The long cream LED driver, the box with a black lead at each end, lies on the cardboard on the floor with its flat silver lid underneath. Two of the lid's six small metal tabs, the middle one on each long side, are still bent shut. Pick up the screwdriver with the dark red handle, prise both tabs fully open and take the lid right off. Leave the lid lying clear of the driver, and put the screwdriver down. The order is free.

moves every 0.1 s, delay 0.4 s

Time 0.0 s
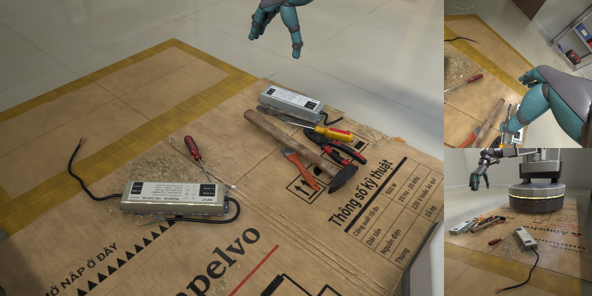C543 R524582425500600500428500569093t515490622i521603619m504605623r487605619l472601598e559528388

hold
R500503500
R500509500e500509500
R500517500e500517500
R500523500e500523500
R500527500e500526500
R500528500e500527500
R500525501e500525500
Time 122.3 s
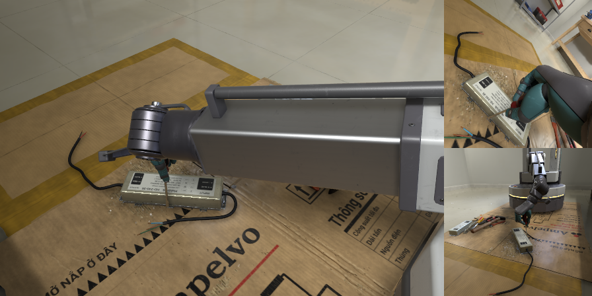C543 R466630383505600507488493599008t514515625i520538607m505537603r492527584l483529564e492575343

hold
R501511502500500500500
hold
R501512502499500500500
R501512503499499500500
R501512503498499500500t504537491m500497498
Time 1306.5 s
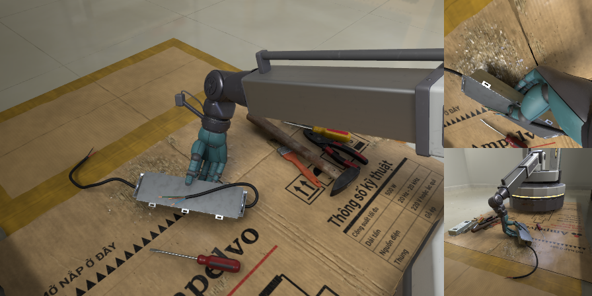C543 R479647385464546419509588546034t515522622i521571623m504571623r487571620l472569608e514592395

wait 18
R500502501498500500500
R500503502497500500500m500491497
hold
Rt501523493r500494498
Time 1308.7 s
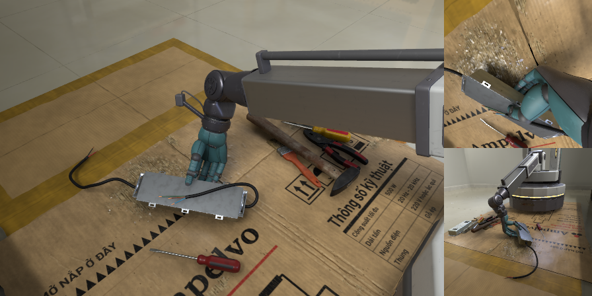C543 R479647385464546419509588546034t515522622i521572623m504571623r487571620l472569608e514592395

R501501500500500500500
hold
R500501500r500495499
Rt499496500i500499500m500501500r500500501l499500500
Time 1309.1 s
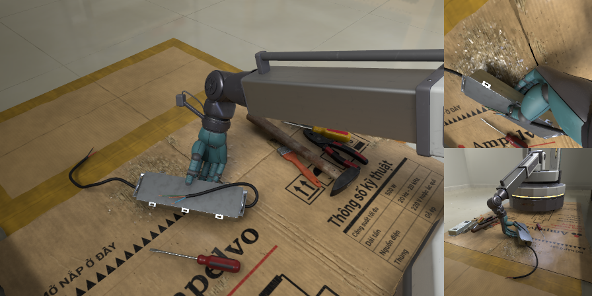C543 R479648385464543417508590543034t515522622i521572623m504571623r487571620l472569608e514594397

Rt498489500i500499500m501500500r501500500
Ri500499500m500499500r500499500
Rt499492500m500499500l501500500
Rt499491501
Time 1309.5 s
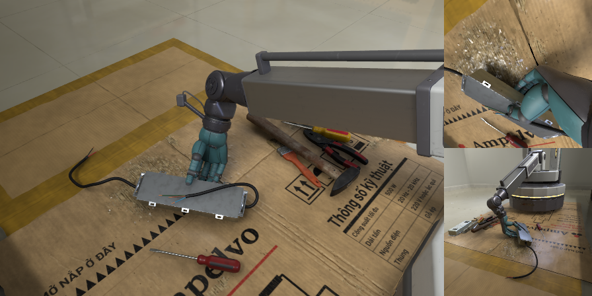C543 R479648385464543417508590543035t515522622i521572623m504572623r486571620l472569608e514594397

Rt499490501
Rt499490501l499499500
Rt499491500r500499499l499499500
Rt499492500
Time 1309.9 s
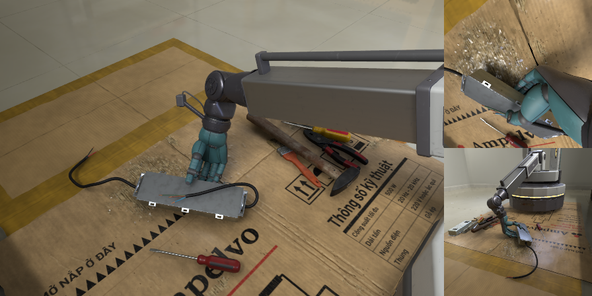C543 R479648385464543417508590543048t513511622i521573623m504573624r486572620l473570608e514594397

hold
Rt499497499
Rl501500500
hold
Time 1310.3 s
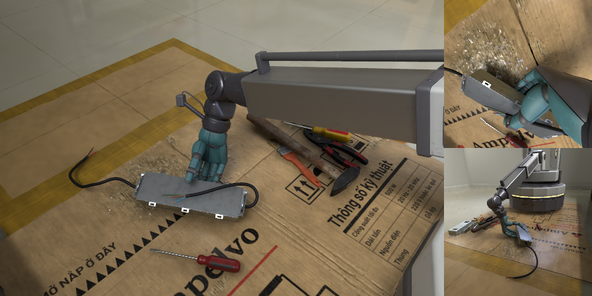C543 R479648385464543417508590543060t512499623i521573623m504573624r486572620l472570608e514594397

R500500501501501500500
R501500504505501499500l499499500
R502499507509500498500
R502498510513500497500
R502498511515500497500i500499500
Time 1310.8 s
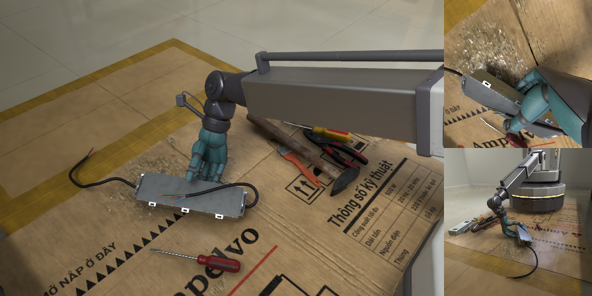C543 R479648385464543417508590543063t511496622i521573623m504573624r486573620l473570608e514594397

R502492510513500497500
R501497507509500498500t500499500
hold
R500500501
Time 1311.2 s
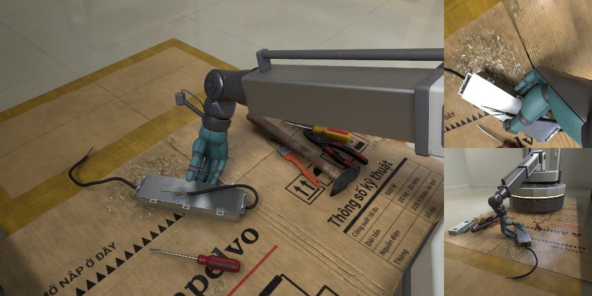C543 R480649389465556425511582556061t511496622i521571623m504571623r486571619l472569608e514588393

hold
hold
hold
hold
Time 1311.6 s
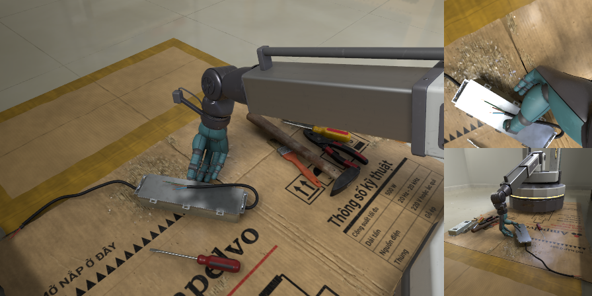C543 R480647392467564431513576564061t511495622i521571623m504571623r486571619l472569608e513586391

R501492501504500499500t504511500i500518500m500518500r501517500l499519497
R501483501508500499500t504507500i500521499m500520500r501522500l499521496
R501477501510501498500t503502500i500521498m500521499r501521500l499521495
R500477500511501497500t501493500i500514497m500516499r501516500l501513495
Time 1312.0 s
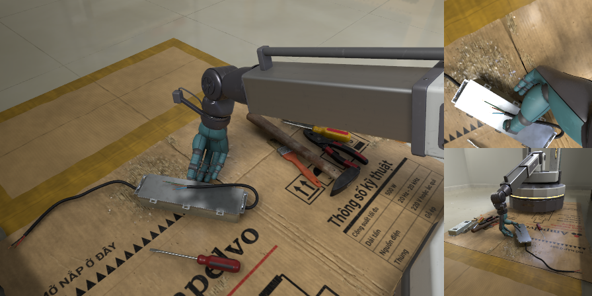C543 R480647392467564431513576564062t511495622i521571623m504571623r486571619l472569608e514586391

R499481495514500496500t500490500i500511497m500513499l501510496
R498485491516499494500t500491500i500509498m500511500r500510500l501507497
R497491487517499493500l500505498
R496496485516499492500m500503500l500504498
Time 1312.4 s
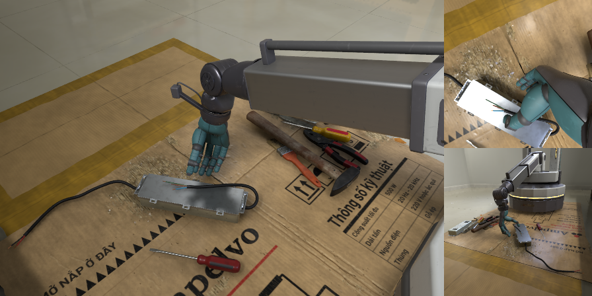C543 R481641392468572439515568572077t515501622i521593622m504592623r487593620l471591603e513577385

R496498484516499492500
R496498485517499491500
R497499484517499491500
R496499484516499492500
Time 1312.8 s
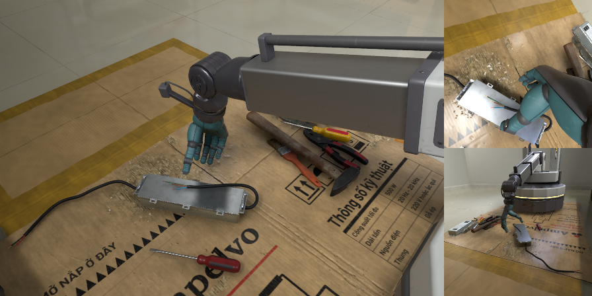C543 R480636389476587457520548585093t515491622i521603619m504605623r488605620l472600600e509572369

R496499484516499492500
R496500485515499492500
R497507488512499494500
R498514492508499496500
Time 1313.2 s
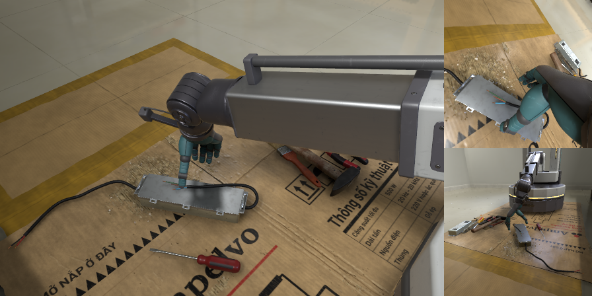C543 R479636383488597479523524594093t515490622i521604619m504605623r487605620l472602598e502574353

R499517496504499498500
R500515499
R501510500
hold
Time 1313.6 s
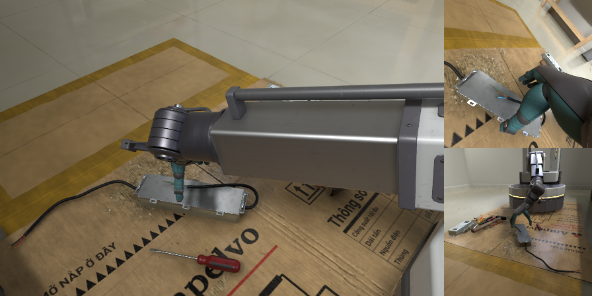C543 R478637379498600498523502597093t515490622i521604619m504605623r487605620l472602598e497579341

hold
hold
R500503500
R500507500
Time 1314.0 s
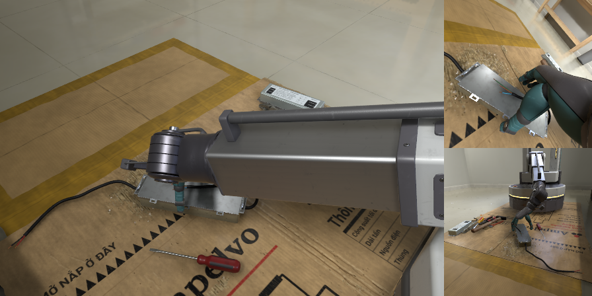C543 R478642378499600500522500598093t515490622i521604619m504605623r487605620l472602598e497583340

R500509500
R500510499
R500510499
R501508499
R501505500
